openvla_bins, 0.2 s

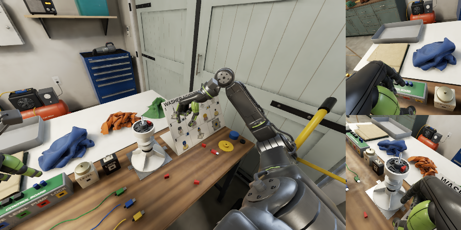R 49 29 545, -17 94 28, -89 -27 37, 18, tips 15 24 124, 15 70 125, 6 44 74, -10 40 66, -22 38 59. L -400 154 367, 10 58 81, 95 19 -25, 27, tips 15 -18 124, 15 -76 126, 7 -44 74, -9 -40 66, -22 -39 59. Base. Head -37 35. Camera 1402, 0 -81 -58

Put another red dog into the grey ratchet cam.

128 129 125 129 128 128 49 128 128 128 128 128 128 128 128 128 128 128 128 128 128 128 128 129 126 129 128 128 71 128 128 128 128 128 128 128 128 128 128 128 128 128 128 128 135 124 120 128 128
